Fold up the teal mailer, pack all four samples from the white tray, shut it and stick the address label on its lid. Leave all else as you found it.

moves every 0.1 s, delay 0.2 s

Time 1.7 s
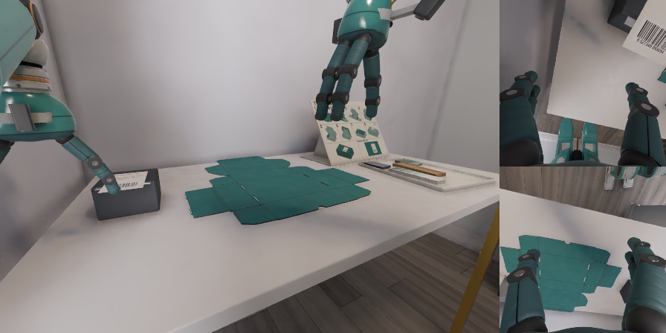C516 R540500331501600500424501434126t500425646i512574647m488574647e611453311 L427530315501600500576500565126t500575645i512426647m488426647e462498254 E460516

hold
R500495500 L500494500
R500486499501500501500e501494499 L500483501501500501500e498485497
R500479499e503481496 L499475501502500501500e495472493
R499480499e502464492 L499477500e493467490
R500492500e500462491 L500496498499500499500e492479491
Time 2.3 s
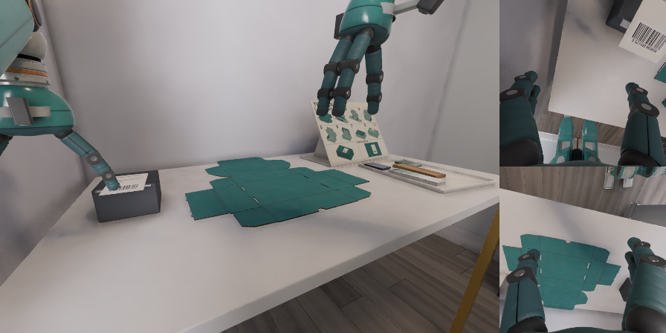C516 R540498330500600501424501434126t500425646i512574647m488574647e611456311 L427527315499600501576500565126t500575645i512426647m488426647e462499254 E460516

R499501501499500499500e498477495 L501508499498500498500e493493495
Re497494500 L501509499e496502499
hold
R500499500
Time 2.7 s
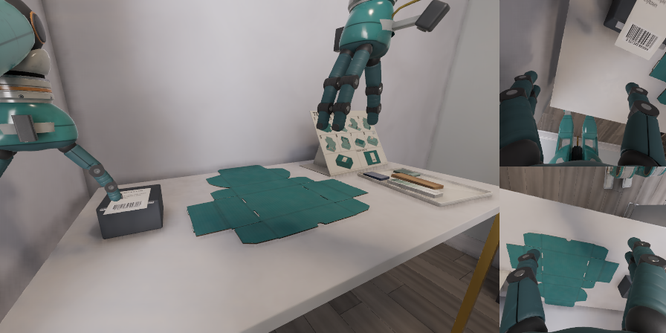C516 R541503330501600500424501435126t500425646i512574647m488574647e612449307 L428534314501600500576499566126t500575645i512426647m488426647e459496250 E460516

R501500500500500500500 L500498500
R500500500 E500503
E500520
E499546
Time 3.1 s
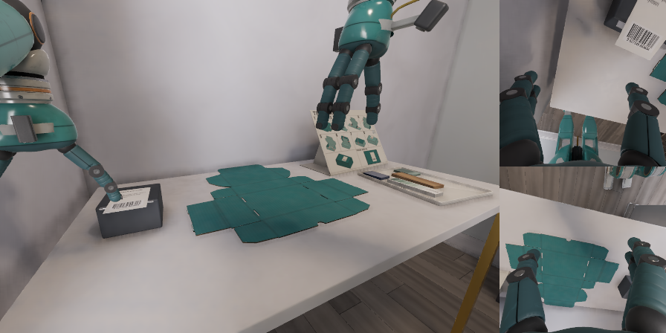C516 R541503330501600500424501435126t500425646i512574647m488574647e611450308 L428533314501600500576499565126t500575645i512426647m488426647e459497250 E460516

E498567
E498568
E499547
hold
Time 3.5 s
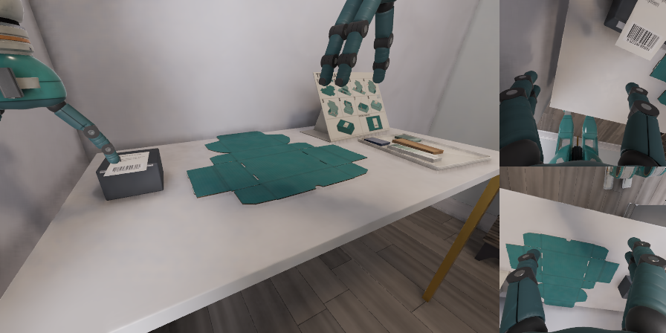C527 R540498331501600500425501434126t500425646i512574647m488574647e611444309 L427528314501600500575499566126t500575645i512426647m488426647e459492250 E460527

hold
hold
hold
hold
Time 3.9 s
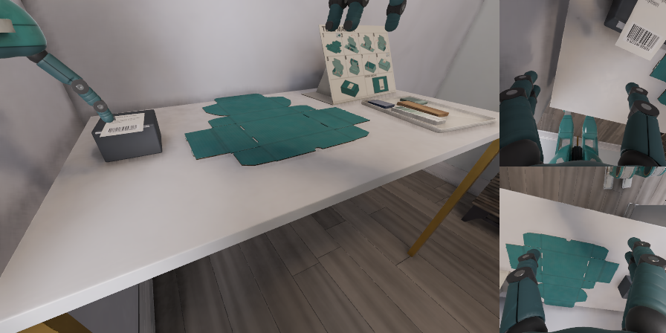C534 R540495332501600500425501434126t500425646i512574647m488574647e611442310 L427525315501600500575499566126t500575645i512426647m488426647e459489251 E460534

hold
Rt500504500i500496500m500496500 Lt500496500i500504500m500504500
Rt500512500i500488500m500488500 Lt500488500i500512500m500512500
Lt500488500i500512500m500512500
Rt500510499i500490499m500490499 Lt500490500i500511500m500511500
Rt500507499i500490499m500490499 Lt500493500i500511500m500511500
Rt500506500i500489500m500489500 Lt500494500i500511500m500511500
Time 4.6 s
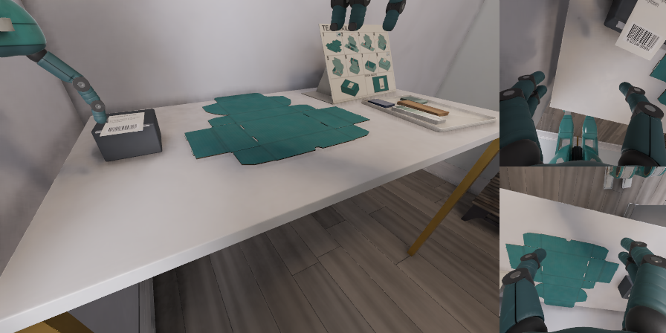C534 R540495332501600500425501434109t500436646i512562647m488562647e611441310 L427525315501600500575499566109t500564646i512438647m488438647e459489251 E460534

Rt500506500i500488500m500488500 Lt500495500i500511500m500511500
Rt500506500i500487500m500487500 Lt500494500i500511500m500511500
Rt500507500i500488500m500488500 Lt500493500i500511500m500511500
Rt500508500i500488500m500488500 Lt500492500i500511500m500511500
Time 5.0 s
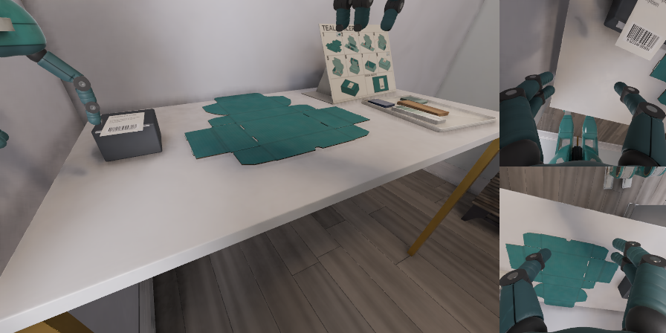C534 R540495332501600500425501434089t500444646i512549647m488549647e611442310 L427525315501600500575499566089t500556646i512450647m488450647e459489251 E460534

Rt500509500i500489500m500489500 Lt500491500i500512500m500512500
Rt500509500i500495500m500495500 Lt500491500i500505500m500505500
Rt500509500i500496500m500496500 Lt500491500i500505500m500505500
Rt500509500 Lt500492500
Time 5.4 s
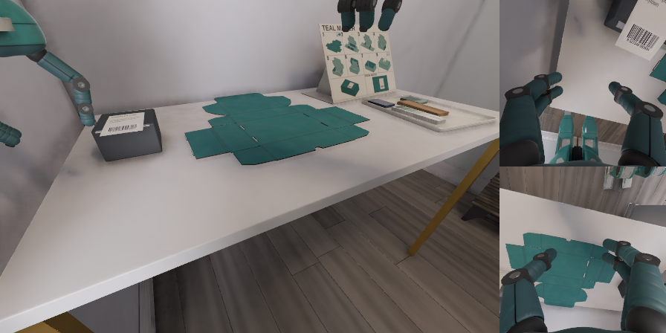C534 R540495332501600500425501434066t500453645i512536647m488536647e611442310 L427525315501600500575499566067t500547646i512463647m488463647e459489251 E460534

Rt500503500i500497500m500497500 Lt500501500
Rt500512498i500488498m500488498 Lt500492499i500508499m500508499
Rt500502500i500499500m500499500 Lt500496500i500501500m500501500
Rt500513498i500492499m500492499
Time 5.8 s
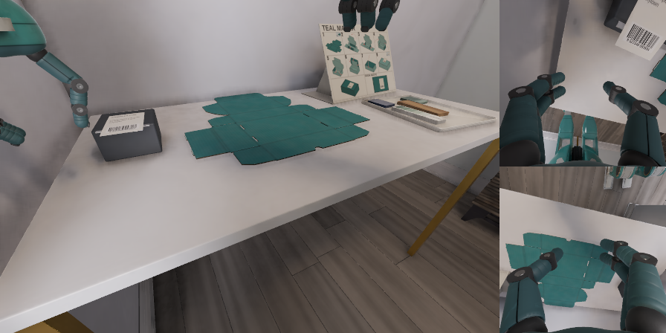C534 R540495332501600500425501434055t500461645i512533647m488533647e611442310 L427525315501600500575499566057t500541646i512466647m488466647e459489251 E460534

Rt500499501i500505501m500505501 Lt500498500
hold
hold
Ri500503500m500503500
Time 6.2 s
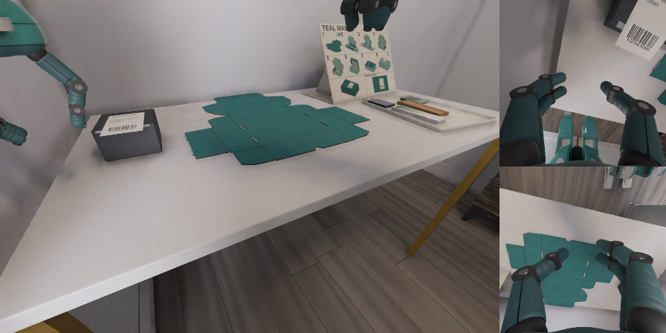C534 R540495332501600500425501434042t500469645i512529646m488529646e611442310 L427525315501600500575499566051t500535646i512468647m488468647e459489251 E460534

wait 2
B500498499
B500496498
L501500501 B500492497
B499489497
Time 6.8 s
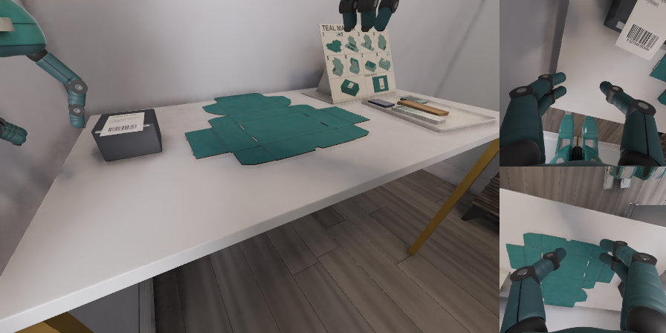C534 R540495332501600500425501434050t500466646i512533647m488533647e611442310 L427525315501600500575499566050t500535646i512467647m488467647e459489251 E460534

B499486495
B499483494
B499480493
B499478492
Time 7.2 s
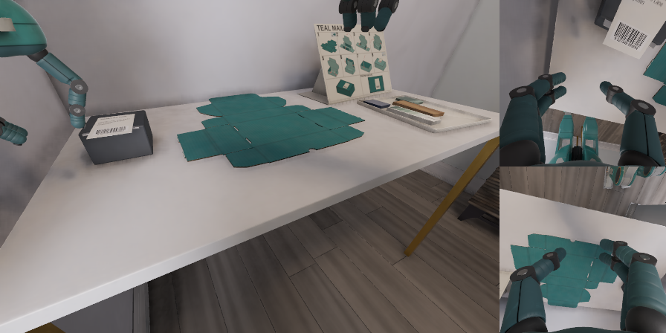C534 R540495332501600500425501434050t500466646i512533647m488533647e611441310 L427525315501600500575499566050t500535646i512467647m488467647e459489251 E460534

B499475491
B499472490
B499470489
B499469489
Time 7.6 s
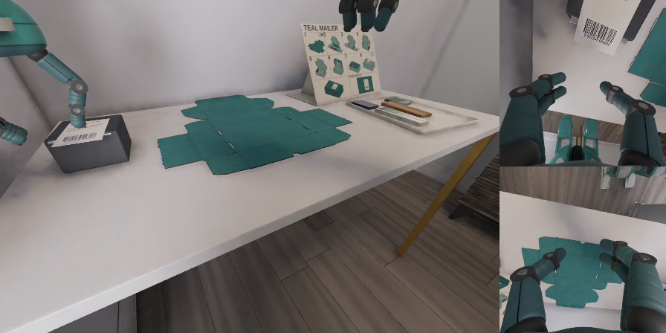C534 R540495332501600500425501434050t500466646i512533647m488533647e611442310 L427525315501600500575499566050t500535646i512467647m488467647e459489251 E460534

B498467488
B498465487
B498463487
B498462487
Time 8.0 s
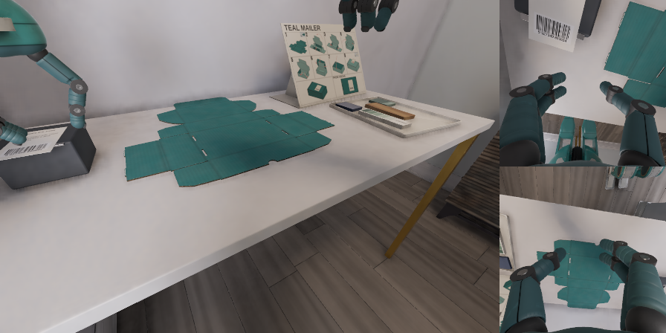C534 R540495332501600500425501434050t500466646i512533647m488533647e611442310 L427525315501600500575499566050t500535646i512467647m488467647e459489251 E460534

B498462486
B498462486
B498461486
B498461486
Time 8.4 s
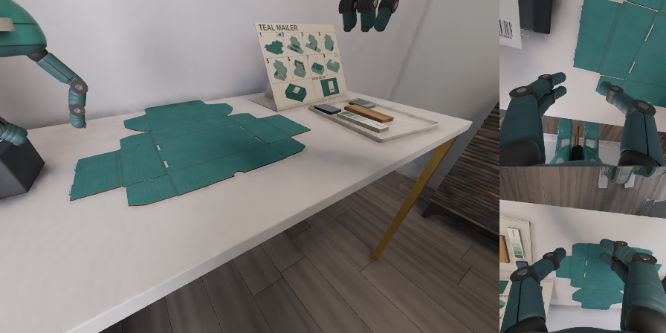C534 R540495332501600500425501434050t500466646i512533647m488533647e611442310 L427525315501600500575499566050t500535646i512467647m488467647e459489251 E460534

B498461486
B498462486
B498462486
B498463487
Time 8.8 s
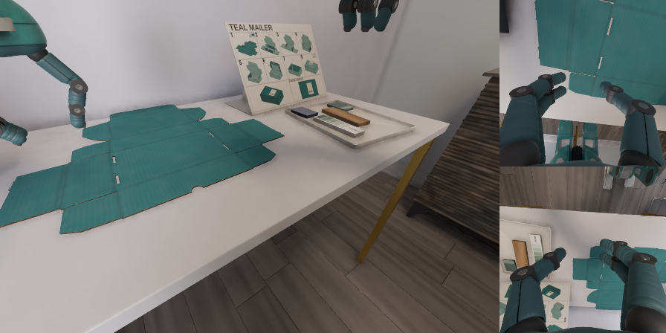C534 R540495332501600500425501434050t500466646i512533647m488533647e611442310 L427525315501600500575499566050t500535646i512467647m488467647e459489251 E460534

B499465488
B499466488
B498468488
B498470489
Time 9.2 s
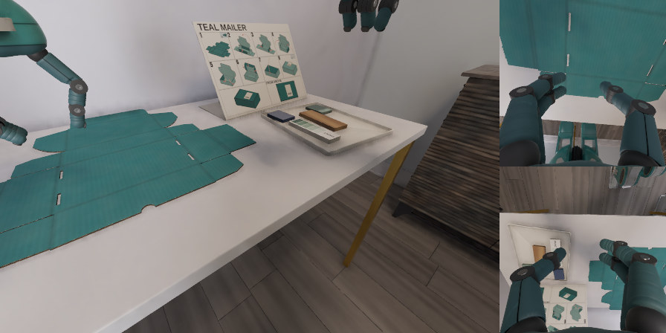C534 R540495332501600500425501434050t500466646i512533647m488533647e611442310 L427525315501600500575499566050t500535646i512467647m488467647e458489251 E460534

B499472490
B499474491
B499477491
B499480492
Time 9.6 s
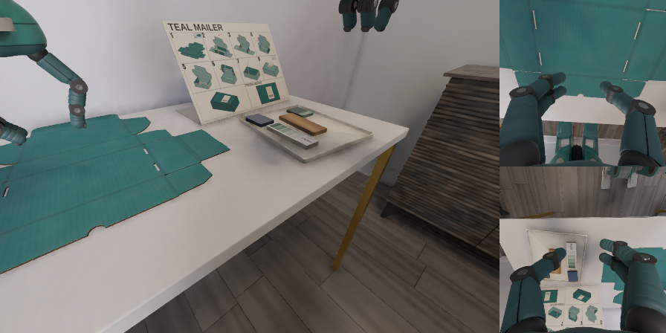C534 R540495332501600500425501434050t500466646i512533647m488533647e611442310 L427525315501600500575499566050t500535646i512467647m488467647e458489251 E460534

B499482494
B499485495
B500488496
B500492497
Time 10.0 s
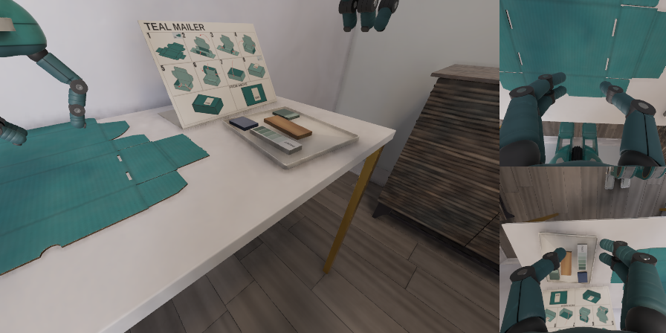C534 R540495332501600500425501434050t500466646i512533647m488533647e611442310 L427525315501600500575499566050t500535646i512467647m488467647e459489251 E460534

B500495498
hold
hold
hold
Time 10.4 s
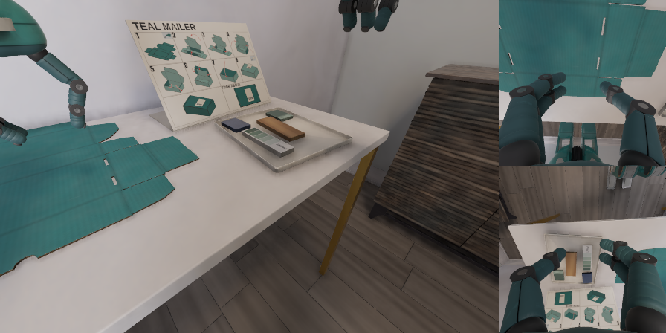C534 R540495332501600500425501434050t500466646i512533647m488533647e611442310 L427525315501600500575499566050t500535646i512467647m488467647e459489251 E460534

E506500
E527500
E559500
E593500
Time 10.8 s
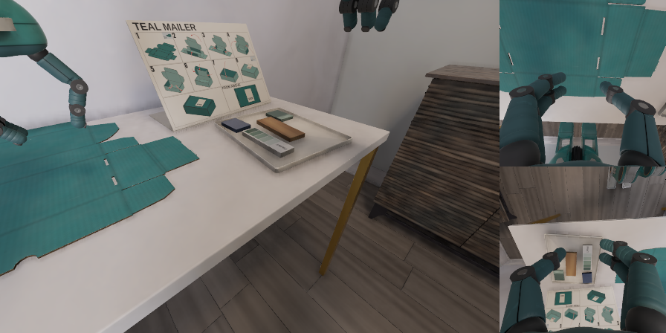C534 R540495332501600500425501434050t500466646i512533647m488533647e611442309 L427525316501600500575499566050t500535646i512467647m488467647e459489251 E460534

E617500
E626500
E619500
E597500
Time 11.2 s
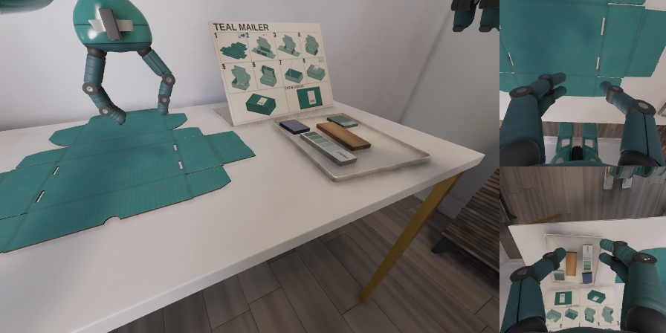C534 R573495313501600500407501463050t500466646i512533647m488533647e632441269 L460525335501600500593499537050t500535646i512467647m488467647e469489264 E479534

E563500
hold
hold
hold
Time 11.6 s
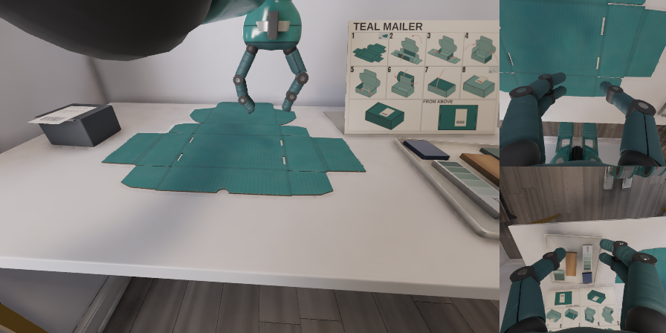C534 R603495274501600500400501507050t500466646i512533647m488533647e637442208 L511525342501600500600499493050t500535646i512467647m488467647e488489274 E505534

hold
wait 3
L500500501
L499499504501502500500
L498496508503505499500
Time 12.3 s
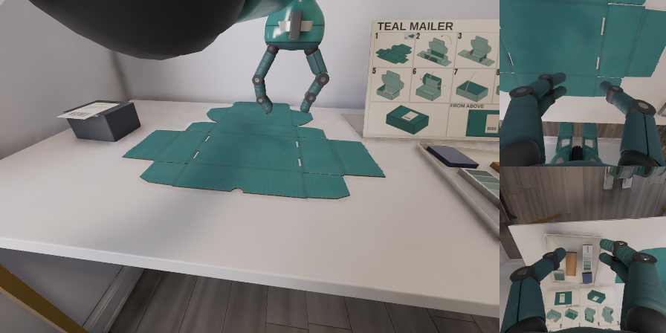C534 R605495269501600499401501511050t500466646i512533647m488533647e636442202 L516525341501600500599499489050t500535646i512467647m488467647e490489275 E508534

L497494512505508498500
L495493517506511498500e491501507
L494491521508514498500e487501510
L493489524510516498500e486501510
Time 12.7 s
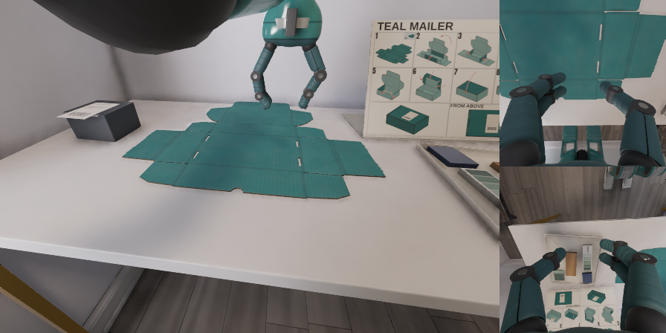C534 R605495269501600500401501511050t500466646i512533647m488533647e636442202 L516524345502600504598498482050t500535646i512467647m488467647e489489276 E508534

L492486527512519499500e485500511
L491485529513522500500e483500512
L490484530514525501500e481500513
L489482531515527502500e478500513
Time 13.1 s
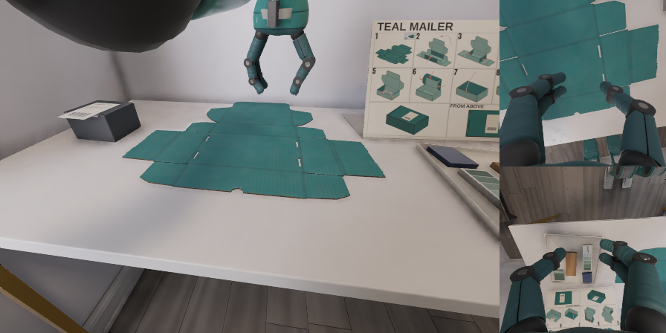C534 R605495269501600500401501511050t500466646i512533647m488533647e636441202 L513519355507598517591501459050t500535646i512467647m488467647e483489280 E508534

L489482531516528504500e476500514
L489483529517530507500e474501513
L488484527517532509500e472500512
L488485526517533510500e471499512
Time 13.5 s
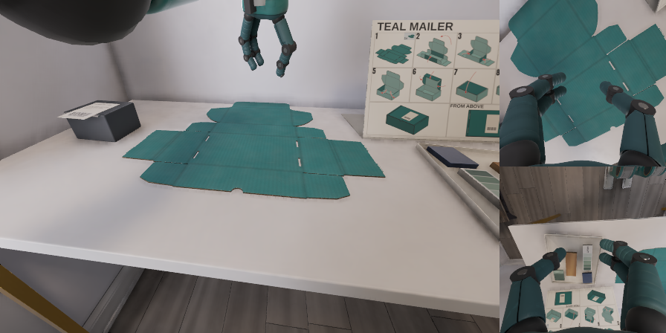C534 R605495269501600499401501511050t500466646i512533647m488533647e636442202 L508511369513593535567517428050t500535646i512467647m488467647e474488286 E508534

L487489523517534512500e469500511
L487493520516534514500e467500510
L486496517516534516500e466498509
L485501514515534517500e465499507
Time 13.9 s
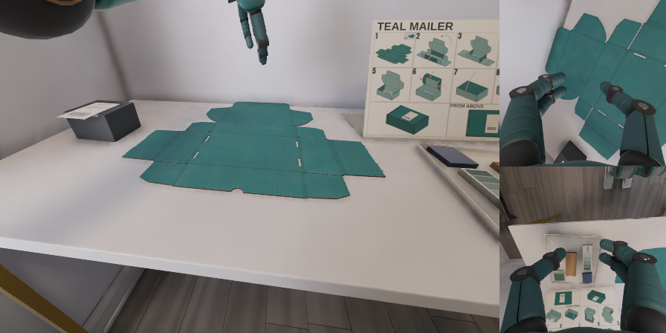C534 R605495269501600499401501511050t500466646i512533647m488533647e636442202 L503505381519585550521546414050t500535646i512467647m488467647e461488291 E508534

L484505511514533517500e465498505
L482511509512532517500e465498504
L479514507511531517500e465497503
L477518504510529517500e465497501
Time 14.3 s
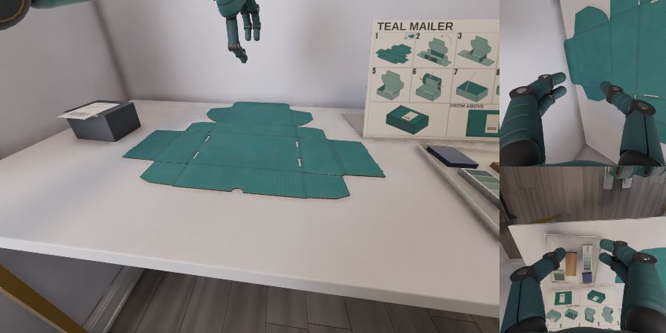C534 R605495269501600499401501511050t500466646i512533647m488533647e636441202 L496505387525578557466562429050t500535646i512467647m488467647e446487294 E508534

L475520502509528516500e466495499
L473523500507526515500e468495498
L471524498506523514500e469496497
L470524497505521513500e471496496
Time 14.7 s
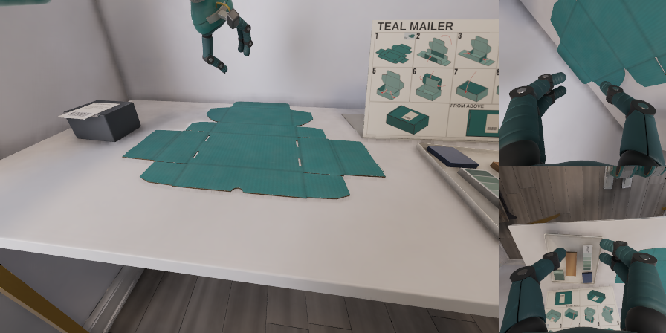C534 R605495269501600500401501511050t500466646i512533647m488533647e636441202 L487512389530577556425556464050t500535646i512467647m488467647e431485294 E508534

L469523497504519512500e473495495
L470523496504517510500e475495495
L471521495503515509500e477495494
L472518495502513508500e480495494
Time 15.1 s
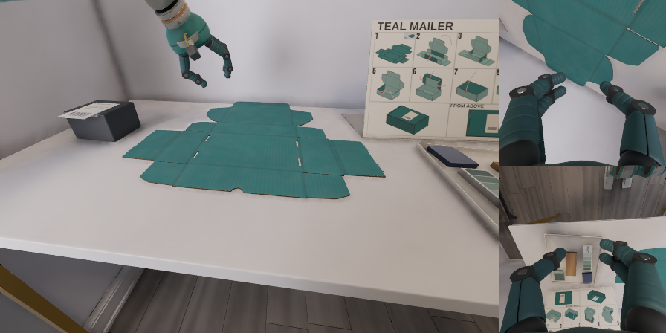C534 R605495269501600500401501511050t500466646i512533647m488533647e636442202 L474522388532579552409540494050t500535646i512467647m488467647e418483292 E508534

Re499497499 L474517495502511507500e483496494
L477514495502509505500e485497494
L480510496501507504500e488496495
L484511496500505504500e492498497
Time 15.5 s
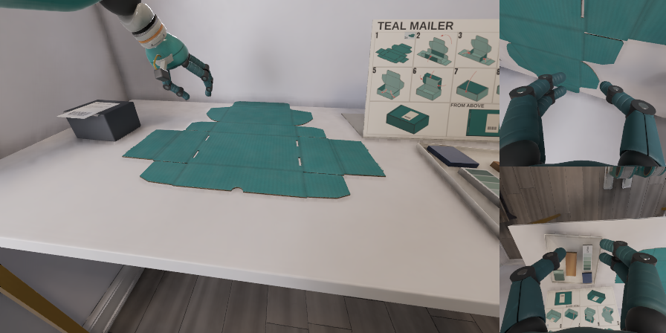C534 R605495269501600499401501511050t500466646i512533647m488533647e636442202 L462531385532581549405529515050t500535646i512467647m488467647e409481289 E508534

L489507498501503503500e494499498
L495503499501502501500e496499498
hold
hold
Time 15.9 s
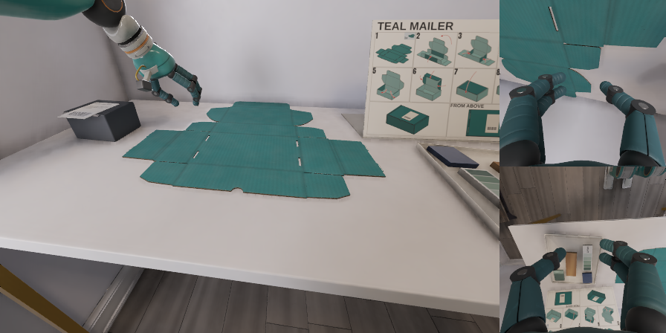C534 R605495269501600499401501511050t500466646i512533647m488533647e636441202 L455535384532582548405523523050t500535646i512467647m488467647e405480288 E508534

hold
hold
R501501502501501501500
R502502506502502502500e502506502
R505504512504503504500
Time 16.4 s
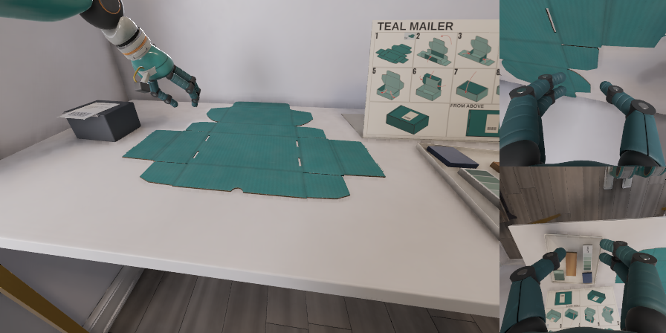C534 R605495269501600499401501511050t500466646i512533647m488533647e636441202 L454536384532582548406523524050t500535646i512467647m488467647e405480287 E508534

R508506518506505506500e505518502 L500500500
R510510524507506508500e506523504
R511513531509507509500e506527508
R511517537510509510500e506534511
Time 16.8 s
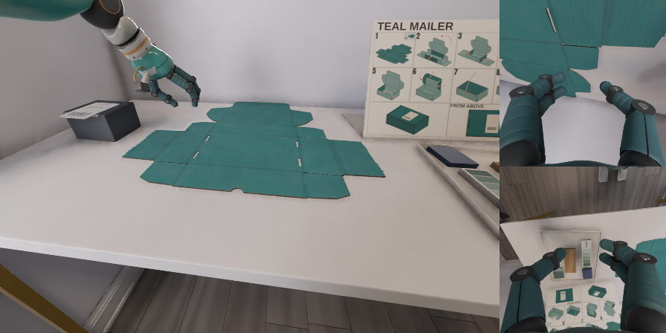C534 R607497274495600505401494516050t500466646i512533647m488533647e637446202 L454536384532582548406523524050t500535646i512467647m488467647e405480287 E508534

R509521543510509511500e504538516 Le501499500
R505526549510508512500e501540524
R500528554510507511500e497538529
R493537557508506510500e493539536
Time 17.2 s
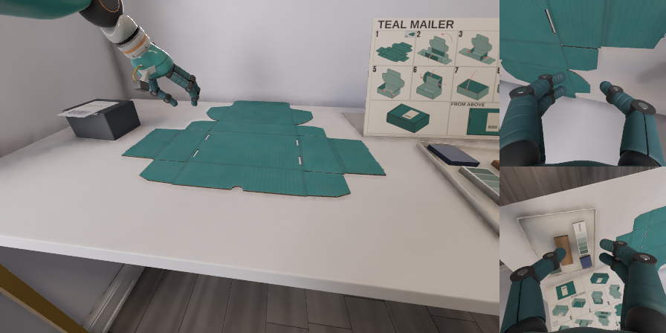C534 R610504290481596519407476526050t500466646i512533647m488533647e640460208 L454536383532582547406523523050t500535646i512467647m488467647e404480288 E508534

R484537561508505508500e489535542
R474536563507503505500e483531546
R465536563507500503500e477526551
R456532563507498500500e472519553
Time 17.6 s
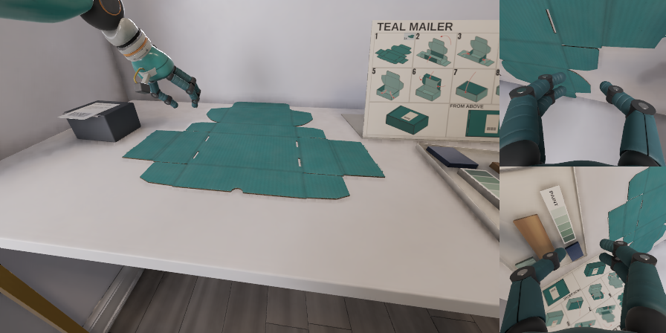C534 R607518315468589533414458530050t500466646i512533647m488533647e636477223 L454536384532582548406523524050t500535646i512467647m488467647e405480287 E508534

R450530559506497498500e468513553
R446523556506495495500e464507551
R445515551507494493500e462500548
R446510545508493491500e461496543
